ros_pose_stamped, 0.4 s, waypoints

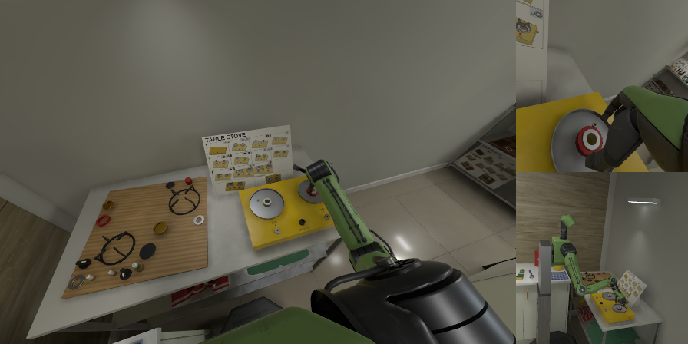R 496 -416 963, 0 0 -100, 54 -84 0, 41, tips 15 9 125, 15 85 126, 6 44 74, -10 40 66. Base. Head -18 48. Camera 125 -25 1583, 64 -21 -74, -31 -95 0
pose: {position: {x: 0.4961, y: -0.4155, z: 0.9633}, orientation: {x: 0.960, y: 0.280, z: 0.002, w: 0.001}}
gripper: {position: 0.0409}
thumb: {thumb_x: 0.0153, thumb_y: 0.0086, thumb_z: 0.1248}
index: {index_x: 0.0152, index_y: 0.0854, index_z: 0.1256}
middle: {middle_x: 0.0064, middle_y: 0.0437, middle_z: 0.0739}
ring: {ring_x: -0.0102, ring_y: 0.0400, ring_z: 0.0656}
base: {forward: 0.0000, left: 0.0000, turn_left: 0.000}
head: {pan: -0.315, tilt: 0.838}

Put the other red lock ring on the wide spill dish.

pose: {position: {x: 0.4726, y: -0.3961, z: 0.9631}, orientation: {x: 0.956, y: 0.295, z: 0.000, w: 0.000}}
gripper: {position: 0.0404}
thumb: {thumb_x: 0.0154, thumb_y: 0.0083, thumb_z: 0.1248}
index: {index_x: 0.0152, index_y: 0.0856, index_z: 0.1256}
middle: {middle_x: 0.0064, middle_y: 0.0437, middle_z: 0.0740}
ring: {ring_x: -0.0102, ring_y: 0.0400, ring_z: 0.0658}
base: {forward: -0.0001, left: 0.0000, turn_left: -0.001}
